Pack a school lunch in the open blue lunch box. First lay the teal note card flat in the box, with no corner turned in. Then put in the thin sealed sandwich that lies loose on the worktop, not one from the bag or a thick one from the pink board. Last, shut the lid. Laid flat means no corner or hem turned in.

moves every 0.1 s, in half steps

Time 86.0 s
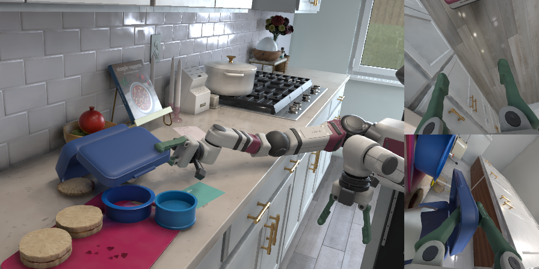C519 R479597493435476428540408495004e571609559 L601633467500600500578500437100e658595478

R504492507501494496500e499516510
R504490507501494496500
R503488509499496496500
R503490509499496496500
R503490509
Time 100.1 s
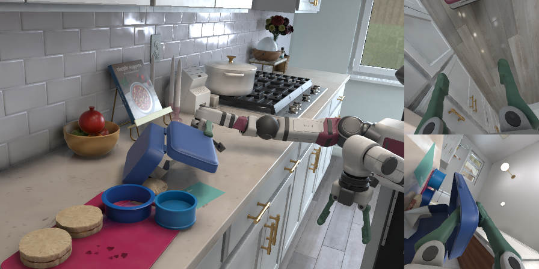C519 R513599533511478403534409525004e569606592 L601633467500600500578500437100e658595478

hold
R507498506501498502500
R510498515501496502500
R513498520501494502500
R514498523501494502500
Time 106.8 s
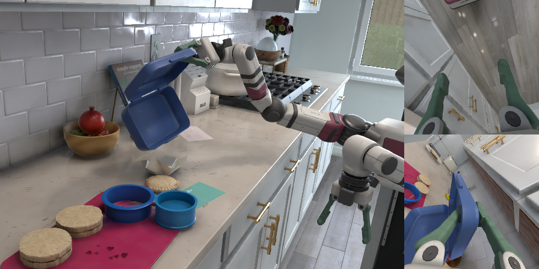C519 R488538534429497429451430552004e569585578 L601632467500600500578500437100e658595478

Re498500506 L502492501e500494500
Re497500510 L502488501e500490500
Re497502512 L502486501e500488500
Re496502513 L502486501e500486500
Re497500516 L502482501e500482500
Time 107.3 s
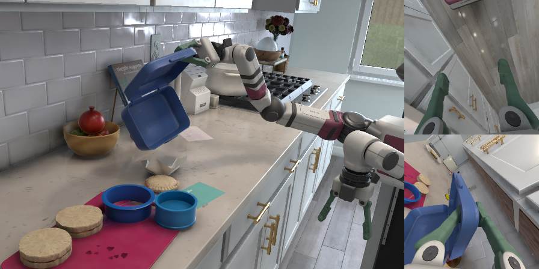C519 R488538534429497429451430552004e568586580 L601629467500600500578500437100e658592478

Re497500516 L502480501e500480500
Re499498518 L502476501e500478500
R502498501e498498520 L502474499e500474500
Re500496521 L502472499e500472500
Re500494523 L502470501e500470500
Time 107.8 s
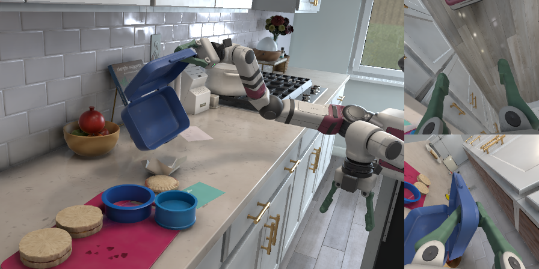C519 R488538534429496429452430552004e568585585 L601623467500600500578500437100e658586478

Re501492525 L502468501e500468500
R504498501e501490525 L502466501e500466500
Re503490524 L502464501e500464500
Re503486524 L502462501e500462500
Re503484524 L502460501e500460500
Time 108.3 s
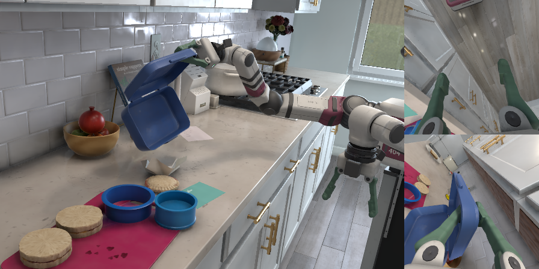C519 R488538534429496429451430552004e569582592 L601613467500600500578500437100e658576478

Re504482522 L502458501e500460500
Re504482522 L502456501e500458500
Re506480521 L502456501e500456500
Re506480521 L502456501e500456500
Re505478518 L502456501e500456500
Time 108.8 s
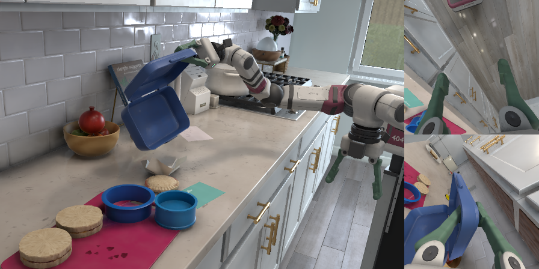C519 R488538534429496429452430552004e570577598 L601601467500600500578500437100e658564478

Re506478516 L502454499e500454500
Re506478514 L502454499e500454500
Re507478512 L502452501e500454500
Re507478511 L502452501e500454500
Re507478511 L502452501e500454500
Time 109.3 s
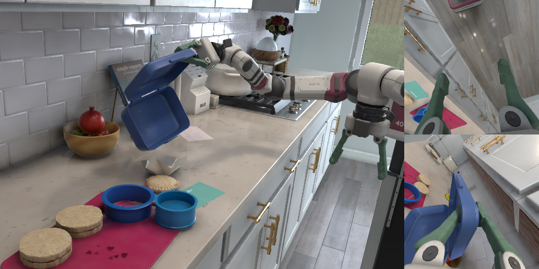C519 R488538534429496429452430552004e572571602 L601588467500600500578500437100e658551478

Re506478508 L502454501e500454500
Re507478506 L502454501e500454500
Re507480504 L502456501e500456500
Re507480504 L502456501e500456500
Re508480502 L502456499e500456500
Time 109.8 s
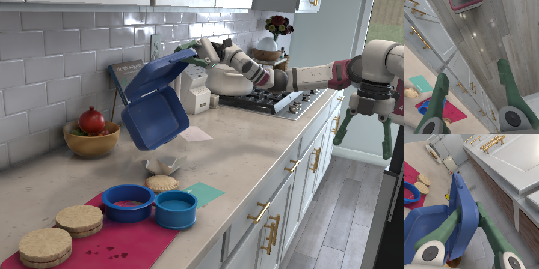C519 R488538534429496429452430552004e574566604 L601576467500600500578500437100e658539478

Re508480502 L502456499e500458500
Re508480500 L502458501e500460500
Re508480500 L502460501e500462500
Re506480500 L502462501e500464500
Re506482500 L502464501e500464500
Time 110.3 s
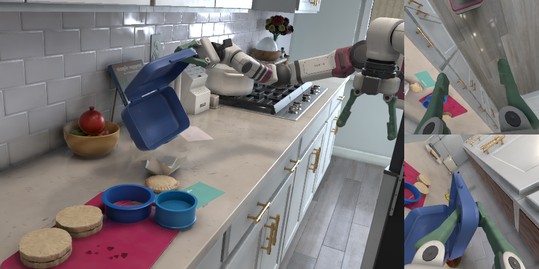C519 R488538534429496429452429552004e577560604 L601565467500600500578500437100e658528478

Re507484498 L502466501e500466500
Re505484497 L502466501e500468500
Re504484499 L502468501e502472499
Re504486499 L504470501e500472500
R502494501e502486499 L504474499e500474500
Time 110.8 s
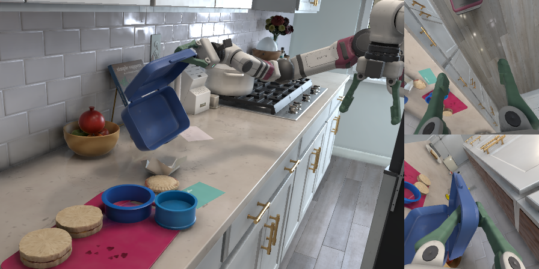C519 R488538534430497429451429552004e579556603 L601556467500600500578500437100e658519478

Re502488499 L502476499e500476500
Re502488499 L502478501e500478500
L502480501
Re502492499 L502482501e500484500
L502484501
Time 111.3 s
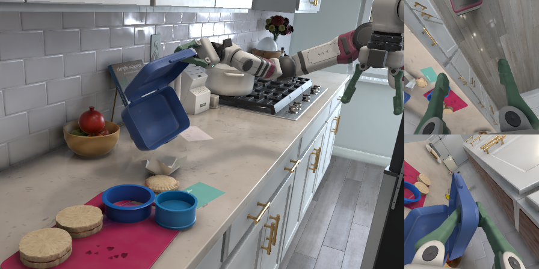C519 R488538534429497429451430552004e579553603 L601551467500600500578500437100e658514478

Re502492499 L502488501e500490500
hold
L502494499
hold
hold
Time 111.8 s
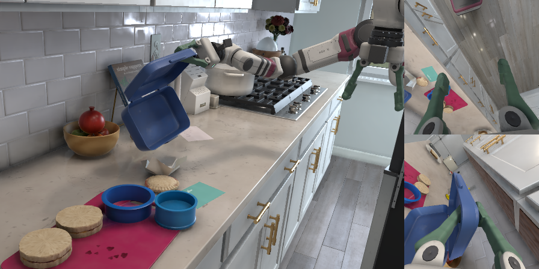C519 R488538534429497429451430552004e580553603 L601549466500600500578500437100e658512478

R502490507498498501500
R504486514494496498500
R505482526489496495500
R506480535485496494500
R508484542486496492500
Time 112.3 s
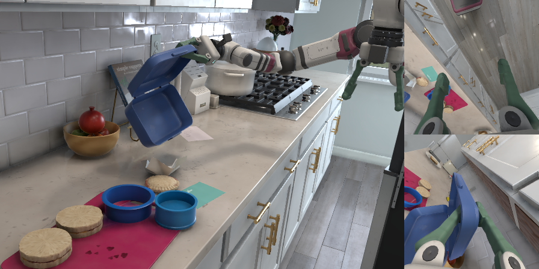C519 R488535539432494427447436555004e580548609 L601549466500600500578500437100e658511478

R510490545486496490500
R512498545484496489500
R512506545484498489500
R514512546487498488500 L502500501
R516516546485498487500
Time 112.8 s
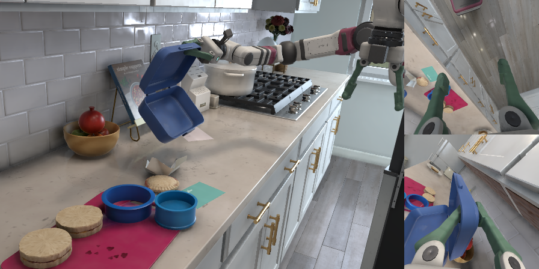C519 R492536551433492426438451561004e584541621 L601549467500600500578500437100e658512478

R515520548485500487500e516472536
R517522547485502487500
R519524543487502488500
R521524542487502486500
R522526540487504486500
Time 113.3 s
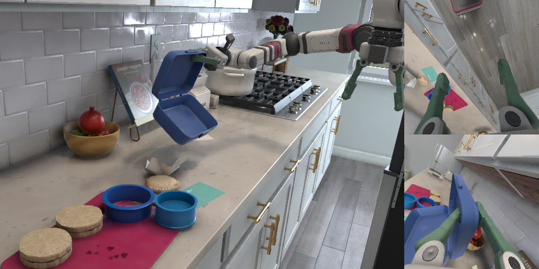C519 R496543564432491428433468567004e589533631 L601549467500600500578500437100e658512478

R523528536487504486500
R525530536487504486500
R527532537490504485500
R527534537490506485500
R528536540490506485500
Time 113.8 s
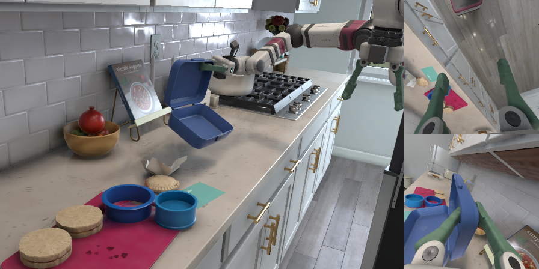C519 R503553574427494432433485573004e593527637 L601549467500600500578500437100e658512478

R528536538490506485500
R529536536490508485500
R528538533490510485500
R528538531490510485500
R527538529492510485500
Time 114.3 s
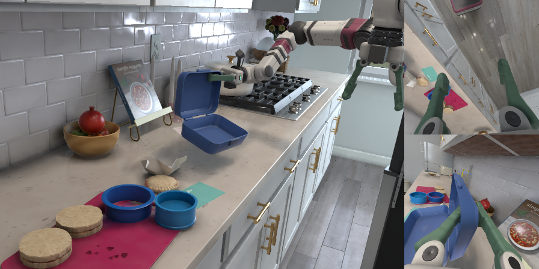C519 R510563583422499438438500578004e597524641 L601549467500600500578500437100e658512478

R525538528492510485500
R526540526492510483500
R526542526494510484500
R526544526494512484500
R525544528494512484500
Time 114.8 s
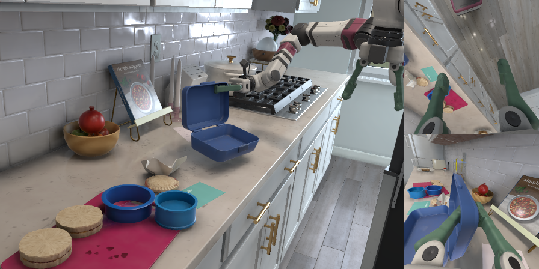C519 R517576592416509447448514584004e601526644 L601549467500600500578500437100e658512478

R520540523495508488500
R516536515497506491500
R510530509
R505524504497502497500
R504520501
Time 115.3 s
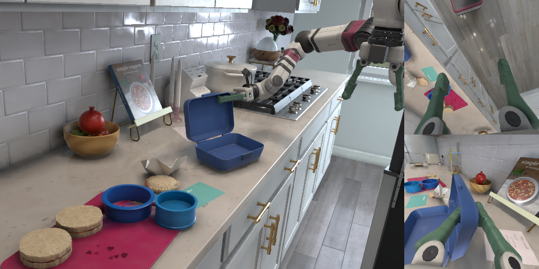C519 R521586596414514451454519587004e606533646 L601549467500600500578500437100e658512478

R502516499
R502508499
hold
R502498499501500498500
hold
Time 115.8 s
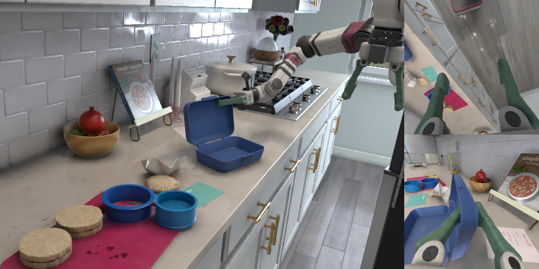C519 R521588596414514452455520587004e607537646 L601549467500600500578500437100e658512478

hold
R500500500500498500540
R500500500500498500540
R502498499501500498540
R502498499501500498540
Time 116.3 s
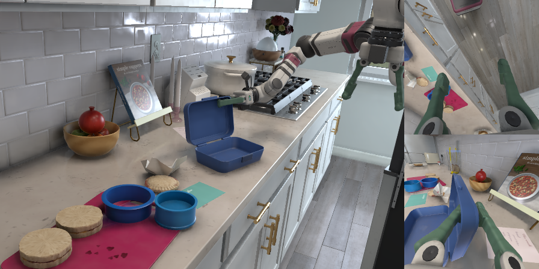C519 R521588596414514452455520587011e607537646 L601549467500600500578500437100e658512478

R502500501500500500540
R500500500500500500540
R500500500500500500540
R500500500500500500536
hold
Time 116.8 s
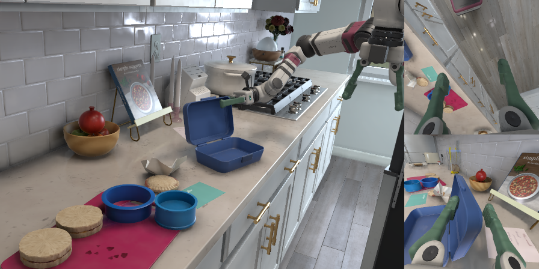C519 R521588596414515452455520587055e607537646 L601549467500600500578500437100e658512478

hold
hold
hold
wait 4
R502498501
R511498505
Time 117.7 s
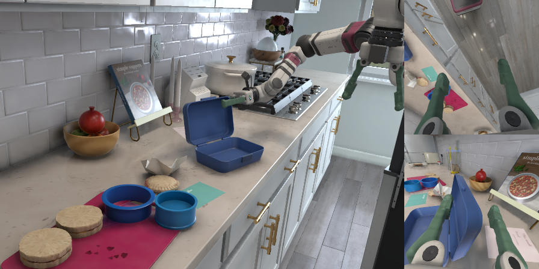C519 R521588596414515452455520587073e607536646 L601549467500600500578500437100e658512478

R521496513
R539492522
R554488530
R554486530501498502500
R540482526502498507500
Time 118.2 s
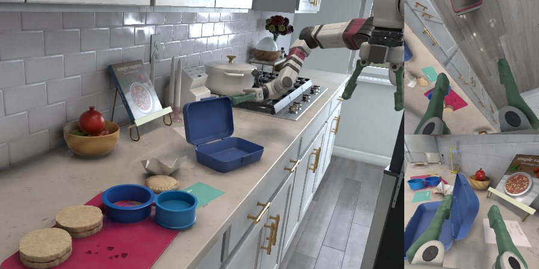C519 R532586602414515451454519587073e610528650 L601549467500600500578500437100e658512478

R514468515506496516500
R493454502511492526500
R480438490517488534500
R475428478521486542500
R478428460522482544500
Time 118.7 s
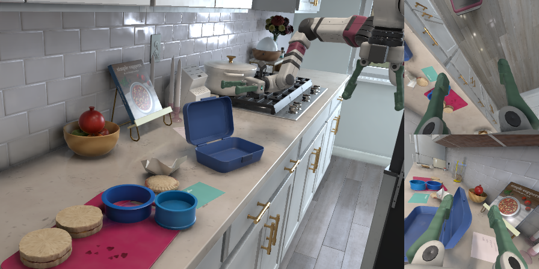C519 R531572602417500445445495583073e607520648 L601549467500600500578500437100e658512478

R482434447522480544500
R484444435527480543500
R485458425530480540500
R483474418533482535500
R480486413538484534500
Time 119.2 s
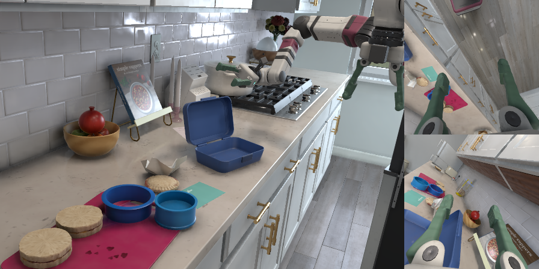C519 R526559583432489428440452564073e600519644 L601549467500600500578500437100e658512478

R480498413540486533500
R481506415541488531500
R481512417543488530500
R482516422543488530500
R482518426543488530500
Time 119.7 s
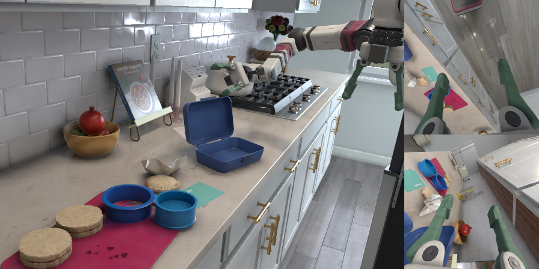C519 R520560562442499418453419534073e596532639 L601549467500600500578500437100e658512478

R483518430541490531500
R484518435539490530500
R487518440540488528500e476534460
R488518440540486526500
R490516441541484529500
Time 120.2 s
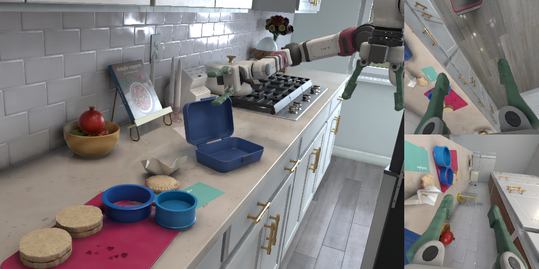C519 R515565542450517415480402492073e590545628 L601549467500600500578500437100e658512478

R492514443541482529500
R491512445542482527500
R491510447543480525500
R492508450543480525500
R494506450543478525500
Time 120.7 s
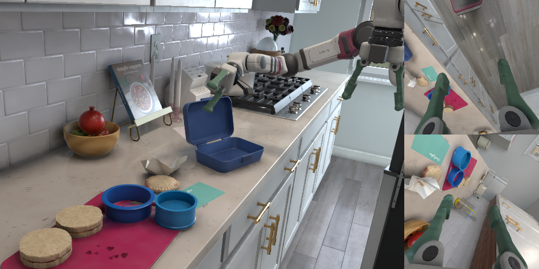C519 R512568528458537417507410456073e583553611 L601549467500600500578500437100e658512478

R493504452541478525500
R491504452541476525500
R491504453541474523500
R493504454541474523500
R495504455541474523500
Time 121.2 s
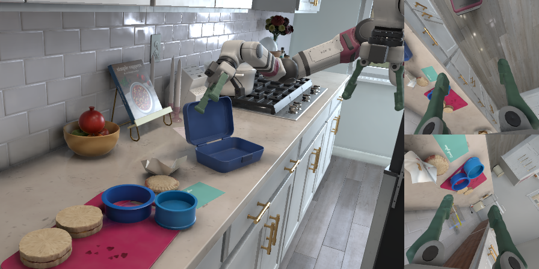C519 R509569513466561429542442430073e577553587 L601549467500600500578500437100e658512478

R498504456539472522500
R502502459539472522500
R505500462539472522500
R506496466539472522500
R506494473538474520500
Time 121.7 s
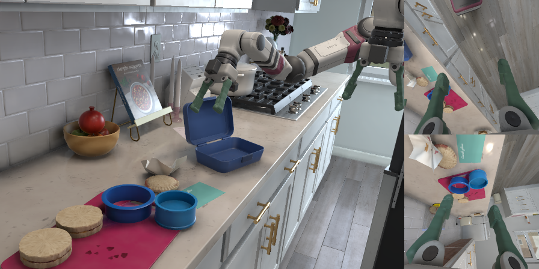C519 R509570502469578446570480431073e576547563 L601549467500600500578500437100e658512478

R508492479533478516500
R508492486524484511500
R505494491515490506500
R503496497
R502498501502500501500
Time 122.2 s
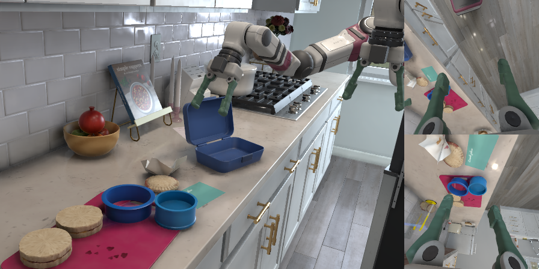C519 R511568498468585458579500439073e578542552 L601549466500600500578500437100e658512478

R499500502
hold
hold
R501504498 L502504499
R500514500e499518502 L502514499e501518498
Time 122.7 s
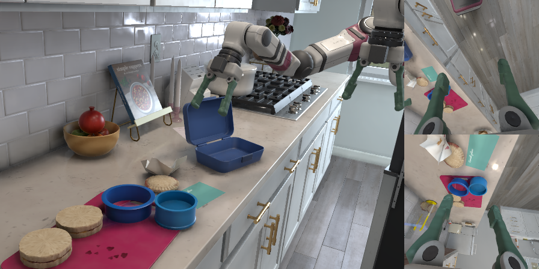C519 R511568499468585459579500439073e578542552 L601549467500600500578500437100e658512478

R502528501e499532502 L500528500e500530500
R500540500e499540502 L500540500e500540500
R498550499e502546501 L500550500e500548500
R500556500e501550502 L500556500e500556500
R500546500e501546502 L500548500e500548500
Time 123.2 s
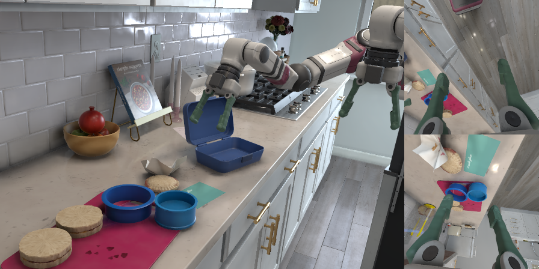C519 R511580499468585459579500439073e578553552 L601561467500600500578500437100e658524478

R502542501e500544500 L500542500e500544500
R502540501e500544500 L502540501e500542500
R502544501e500544500 L502542501e500544500
R500542500e500542500 L500542500e500542500
R500540500e500542500 L500540500e500540500
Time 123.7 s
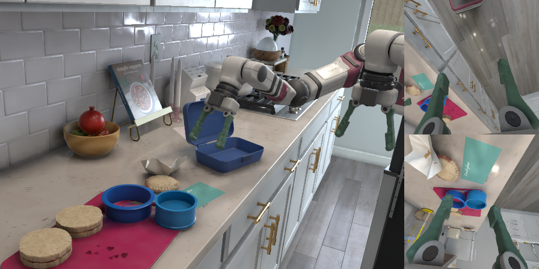C519 R511592499468585459579500439073e578565552 L601573466500600500578500437100e658536478

R500542500e500544500 L499542502e500542500
R500544500e500544500 L500544500e500544500
R500542500e500544500 L502542501e500544500
R500538500e500542500 L502538501e500540500
R500530500e498538499 L500530500e499530502
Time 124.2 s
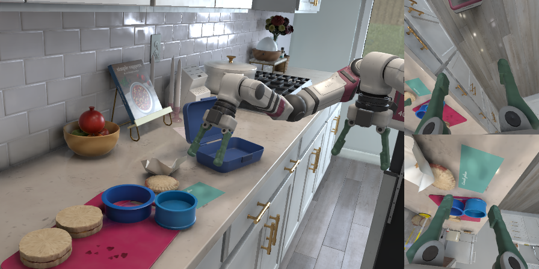C519 R511604499468585459579500439073e578577552 L601585467500600500578500437100e658548478

R500518500 L500518500
hold
R502498501
hold
hold
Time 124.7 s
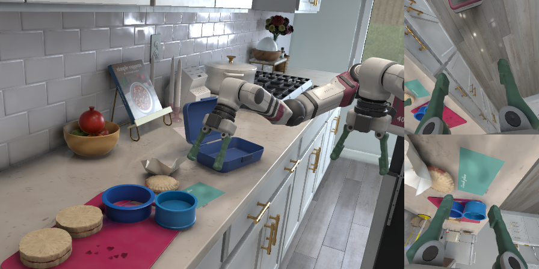C519 R511606499468585459579500439073e578580552 L601587467500600500578500437100e658550478

hold
R498510499500500500527
R499520498
R497536495
R495550494502500499500
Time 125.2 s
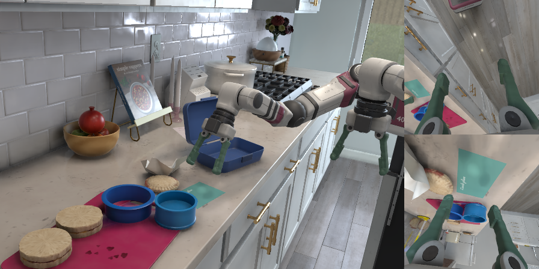C519 R510611498468585459579500439073e579581551 L601587467500600500578500437100e658550478

R493552494
R493548494
R497540497
R500534500
R500528500500500500500
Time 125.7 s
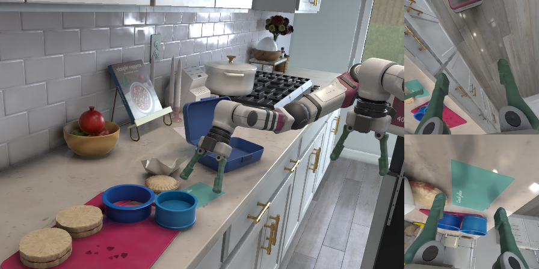C519 R509623497469586460579500439100e581582549 L601587467500600500578500437100e658550478

R500520500
R500510500
hold
hold
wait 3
R500500500
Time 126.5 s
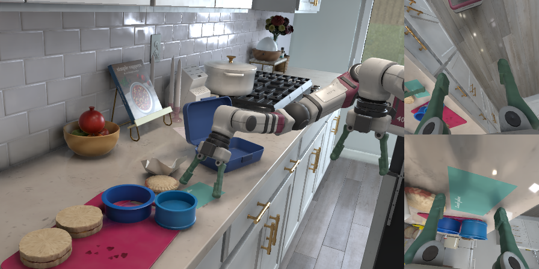C519 R509626497469586460579500439100e581582548 L601587467500600500578500437100e658550478

R498500499
hold
hold
hold
R501502502
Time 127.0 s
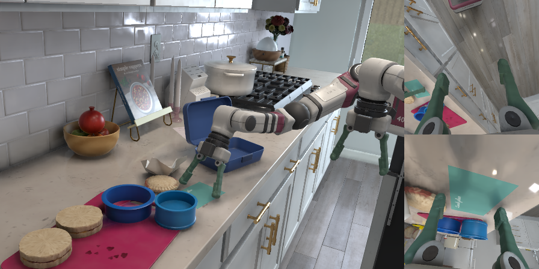C519 R509626497469586460579500439100e581581548 L601587467500600500578500437100e658550478

R500504500
R500506500
R501506498
R500508500
R500508500
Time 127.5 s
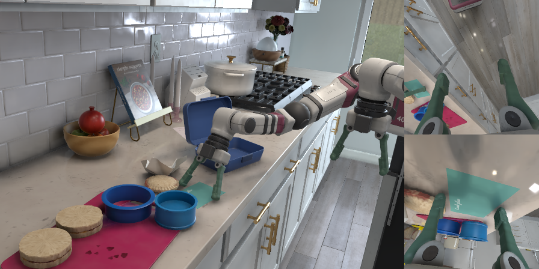C519 R509628497469586459579500439100e581581547 L601587467500600500578500437100e658550478

R500510500
hold
hold
hold
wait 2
R500512500502500499490
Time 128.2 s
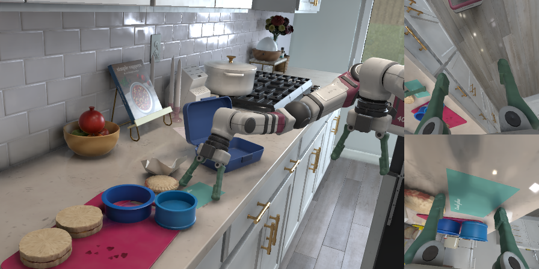C519 R509628497469586459579500439100e581580547 L602587467500600500578500437100e658550478

R500512500502500499490
R500512500500500500490
hold
hold
hold
